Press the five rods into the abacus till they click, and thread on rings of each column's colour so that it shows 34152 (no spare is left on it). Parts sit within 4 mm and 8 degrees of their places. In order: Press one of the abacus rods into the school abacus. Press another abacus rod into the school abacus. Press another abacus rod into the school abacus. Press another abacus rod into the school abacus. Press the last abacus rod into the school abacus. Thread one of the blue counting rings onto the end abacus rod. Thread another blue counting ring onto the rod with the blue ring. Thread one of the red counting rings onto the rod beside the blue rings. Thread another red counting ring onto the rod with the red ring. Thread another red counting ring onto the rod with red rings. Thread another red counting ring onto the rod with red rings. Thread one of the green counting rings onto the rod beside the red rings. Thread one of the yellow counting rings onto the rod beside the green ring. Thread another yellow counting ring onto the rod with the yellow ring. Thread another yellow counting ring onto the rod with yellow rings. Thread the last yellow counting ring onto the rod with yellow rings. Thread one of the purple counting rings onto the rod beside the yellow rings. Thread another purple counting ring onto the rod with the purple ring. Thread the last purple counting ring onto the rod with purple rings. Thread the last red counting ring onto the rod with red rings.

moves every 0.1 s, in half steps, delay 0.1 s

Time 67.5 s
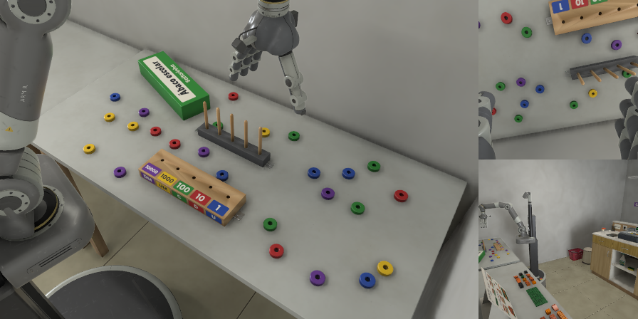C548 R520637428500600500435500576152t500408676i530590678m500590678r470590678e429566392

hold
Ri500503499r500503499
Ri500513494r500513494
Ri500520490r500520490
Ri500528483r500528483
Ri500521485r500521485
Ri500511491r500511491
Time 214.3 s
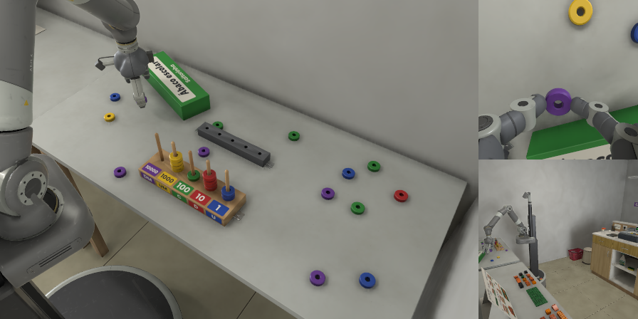C548 R424699498500600500478500598028t500473675i530603672m500525677r470607670e405569422

R536464415499538502500r500497502
R538466414497538501500
R538468414498536499500
R536466413498536499500
R536466413497538501500i500500499r500501499
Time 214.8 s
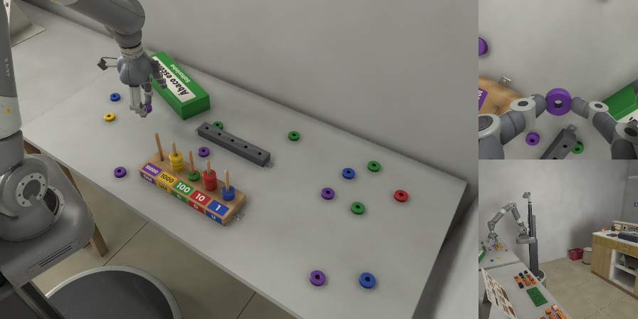C548 R433689475500600501514499599028t500473675i530598676m500525677r470603673e401560402

R537466416497538501500
R538466414498538499500i500499500r500500499
R536466413498538499500i500497501r500498501
R529480432497530501500r500496502
R520500457497518501500r500495502
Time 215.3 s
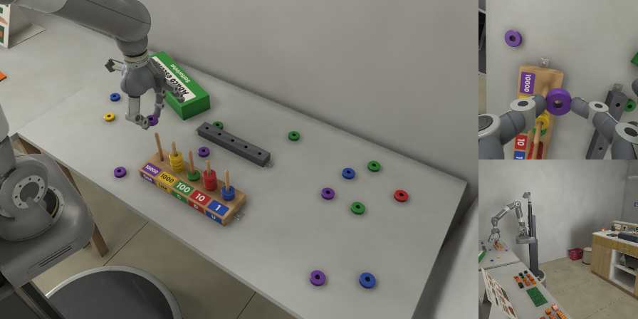C548 R443679450500600501549499587028t500473675i530597675m500525677r470602673e395556383

R511506479498510499500
R504504491r500497501
R501500498498500499500r500497501
hold
hold
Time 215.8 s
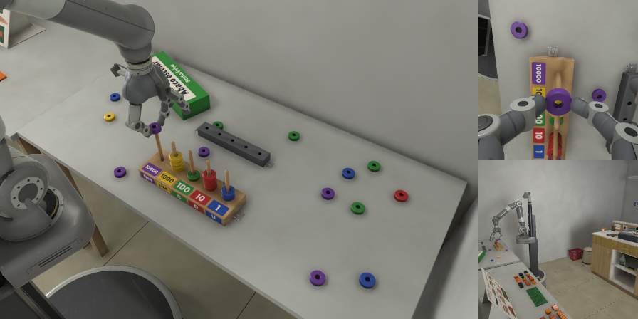C548 R446679444500600500557500582028t500473675i530595676m500525677r470596676e394556380

hold
R501508498
R501518498
R501520498
R502518501
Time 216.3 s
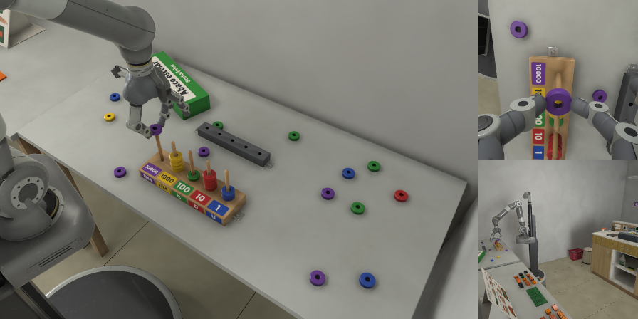C548 R446681444500600500557500582028t500473675i530595676m500525677r470595676e394556381

R500524500
R500536500
R500552500
R500564500
R500570500
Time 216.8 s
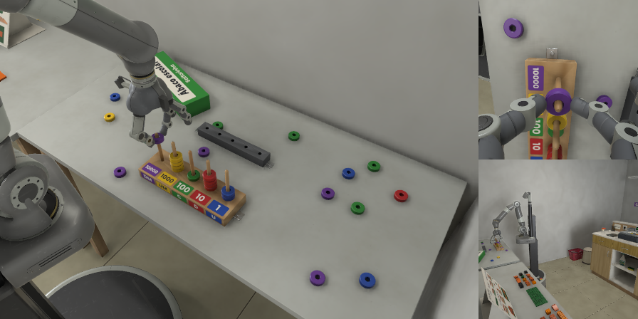C548 R446690444500600500557500582028t500473675i530595676m500525677r470595676e398557387

R500568500
R500556500
R500542500t500512496m500480493
R499524497t500504499m500493498
R498510499t500499500m500501500
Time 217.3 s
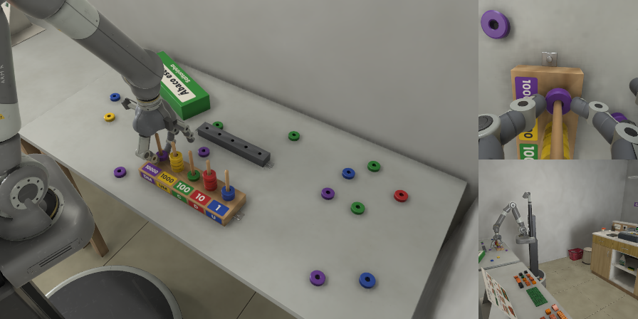C548 R446707444500600500557500582028t500473675i530595676m500525677r470595676e406560399

R500502500t500498500m500502500
Rt500497500m500503500
Rt500496500m500503500
Rm500503500
hold
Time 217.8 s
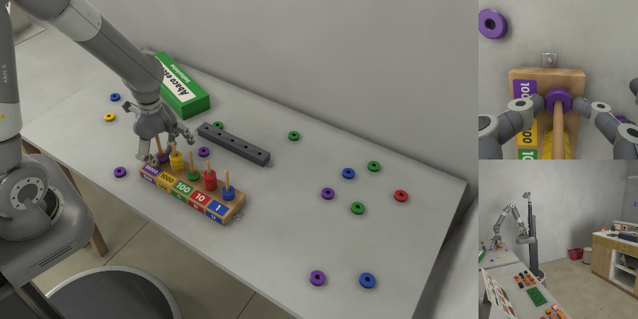C548 R446708444500600500557500582035t500470675i530595676m500529678r470595676e406560399

R500494500t500497500i500507497m500504500r500507497
R500478500t500496500i500516491r500516491
R500456500i500517491m500503500r500517491
R500428500i500516490r500516490
R500410500i500514490r500514490
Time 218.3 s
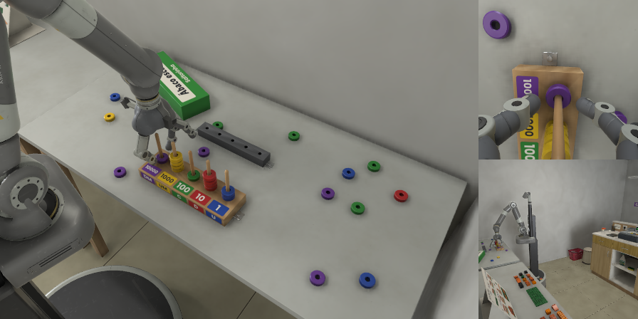C548 R446703444500600500557500582045t500465676i530608669m500533678r470608669e404559395

R500410500500504500500i500511491r500511491
R502422501499512502500i500508494r500508494
R504440502499524502500
R509456504497532501500i500502498r500502498
R514470508497534501500
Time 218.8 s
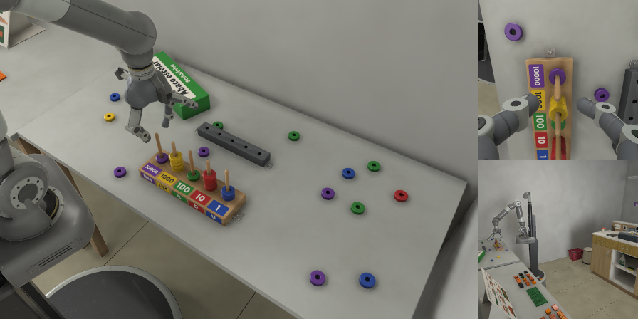C548 R446681444500600501565499576046t500464676i530624658m500534678r470624657e394556381

R519480512500536500500
R523492512500536500500
R526500511500536500500
R529506514500536500500
R526510515500534500500
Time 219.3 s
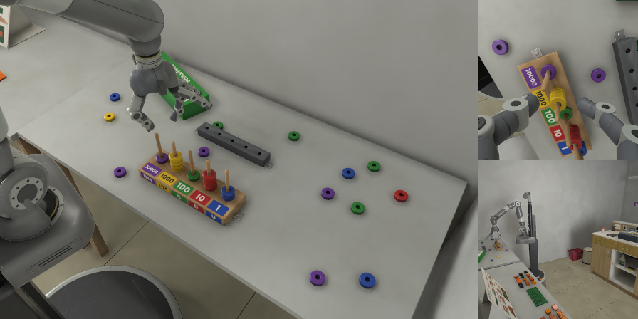C548 R452677447500600500587500549046t500464676i530624657m500534678r470624657e396556383

R527514513500534500500
R527518513500536500500
R527522513501536498500
R525526513501536498500
R525528513500534500500
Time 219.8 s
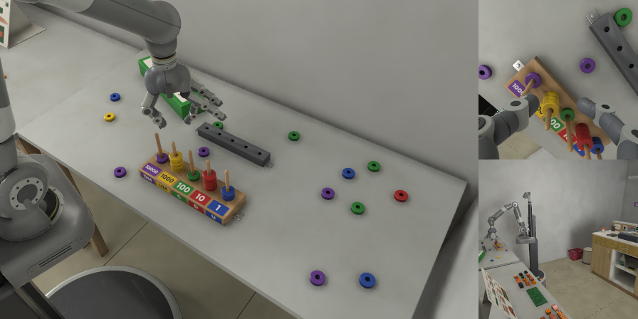C548 R460681450500600500599500517046t500464676i530624657m500534678r470624657e402558391

R525534513500534500500e516512539
R525540513501536498500
R523542512501536498500
R524546510501534498500
R523548512503534499500
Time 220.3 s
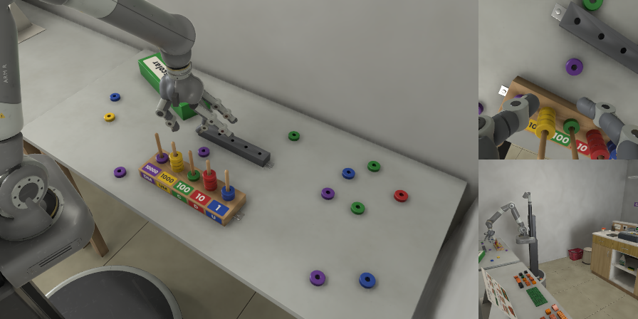C548 R466691454500600499598500482046t500464676i530624657m500534678r470624657e408562402

R521544511503536499500
R518540508500536500500
R516540509500534500500
R516540509501534498500
R517534507501530498500
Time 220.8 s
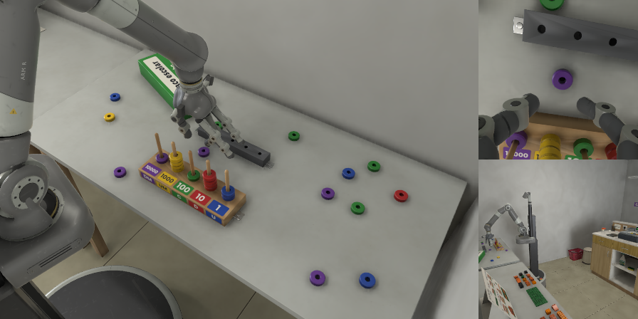C548 R472704457499600500586500450046t500464676i530624657m500534678r470624657e414568413

R511524505500522500500
R506512502
R502502501501502498500
hold
hold
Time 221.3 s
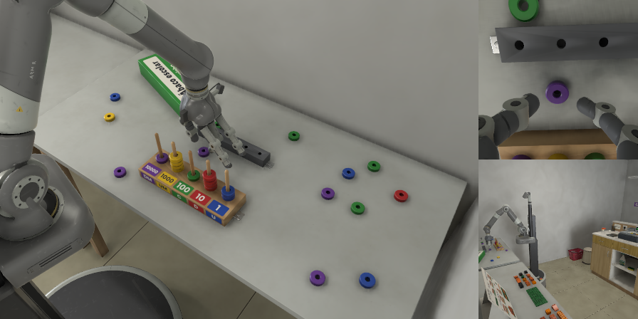C548 R475709458500600500577500436046t500464676i530624657m500534678r470624657e417571418

R498512499
R498526499
R500532500
R500530500t500504500m500496500
R500522500m500495500
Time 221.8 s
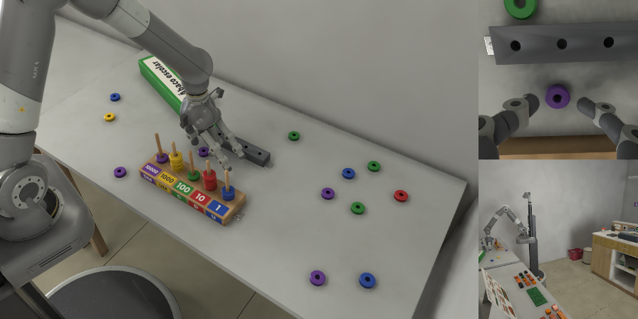C548 R475714458500600500577500436046t500464676i530624657m500534678r470624657e418573420

R498514499t500504500
Rt500504500m500495500
Rt500504500
Rt500504500m500496500
Rt500504500m500496500
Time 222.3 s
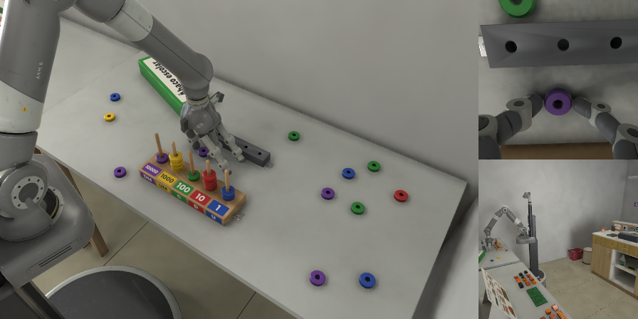C548 R474717458500600500577500436036t500469676i530624657m500528678r470624657e420574421

Rt500504500m500496500
Rt500499500m500499500
Rt500506498i500498502m500491497r500498502
Rt500512496i500494505m500481493r500494505
R500500500t500518494i500493506m500475490r500493506
R503486499500494500500i500492506r500492506
R500470500500488500500i500492506r500492506
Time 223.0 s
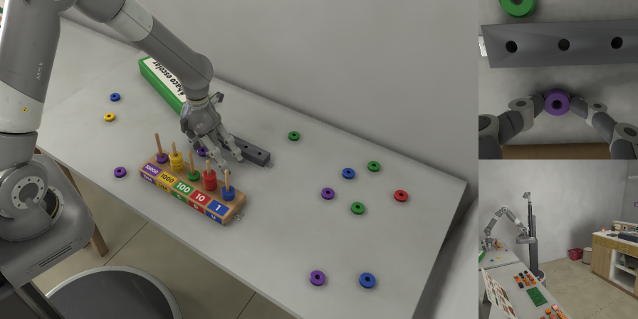C548 R474717458500600500577500436029t500471675i530620661m500523677r470620661e420574421

R496460498500478500500i500492506m500476491r500492506
R494458498500468500500i500492505r500492505
R493458495500464500500i500492505r500492505
R492458494500464500500i500492505r500492505
R488458493500464500500i500492505r500492505
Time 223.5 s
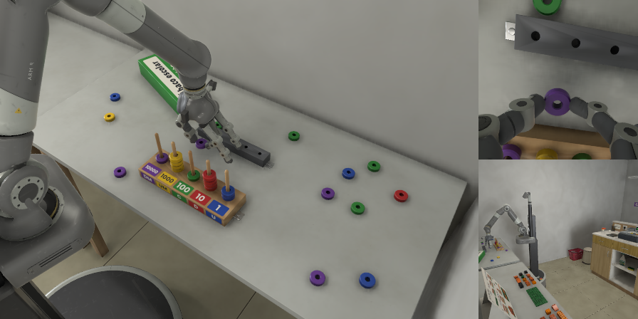C548 R473707457500600500590500456028t500472675i530608669m500523677r470608669e416569414

R483460493500464500500i500492504r500492504
R480460491497464501500i500493503r500493504
R480458490497464501500i500495502r500494503
R479458489499464502500
R477458488500464500500
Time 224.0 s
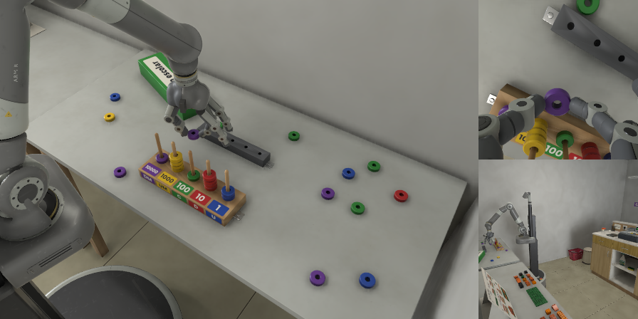C548 R469695455500600500599500490028t500472675i530597675m500523677r470597676e411563405

R477462488500464500500
R475464487499464502500
R477468488499464502500
R475470487500464500500
R473474487500464500500
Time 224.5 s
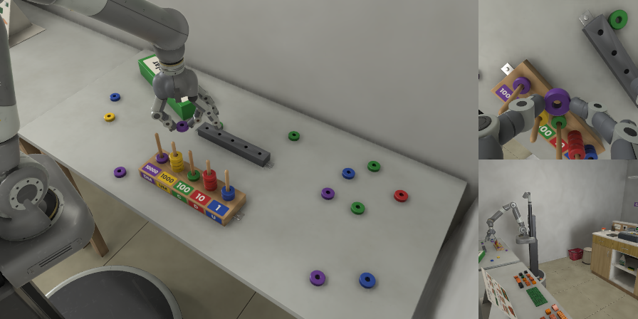C548 R462685452500600501597500525028t500472675i530596676m500523677r470595676e404559394

R473476487497464501500
R473480487497464501500
R473484487500464500500
R471486486500464500500
R471490486499464502500
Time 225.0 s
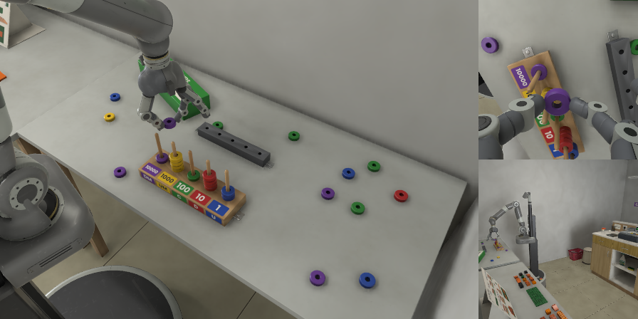C548 R455678448501600500582499557028t500472675i530596676m500523677r470595676e398557386

R471494486499464502500
R471498486500466500500
R477508488500474500500
R483516493499484502500
R493512497
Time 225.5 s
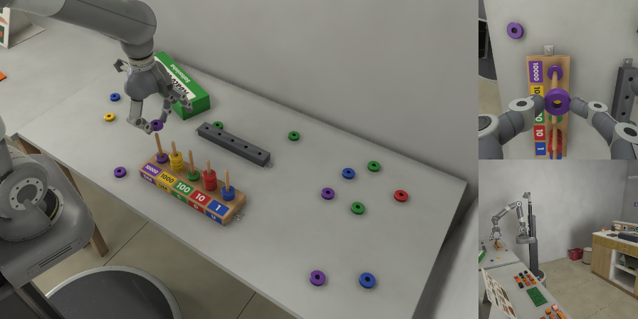C548 R447678444500600501560499580028t500472675i530596676m500523677r470595676e394556380

hold
hold
hold
R502508501
R502516501
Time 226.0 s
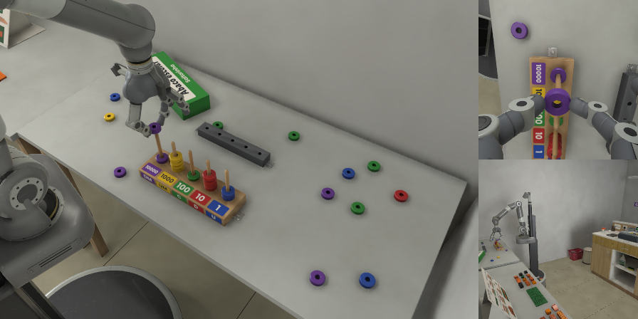C548 R446679444500600500557500582028t500472675i530596676m500523677r470595676e394556380

R502520501
R502518501
R500518500
R500526500
R500542500
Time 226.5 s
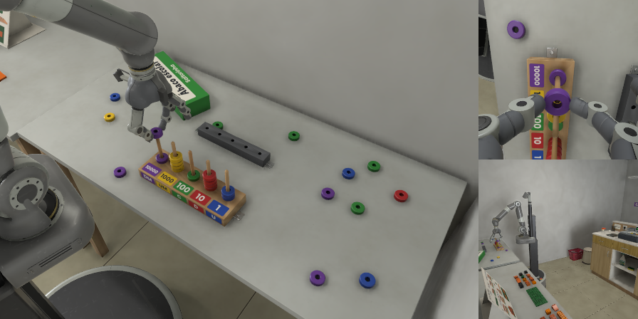C548 R446684444499600500558500582028t500472675i530596676m500523677r470595676e396556383

R500556500
R500564500
R500564500501500498500
R500552500
R500536500t500512496i500499501m500482494
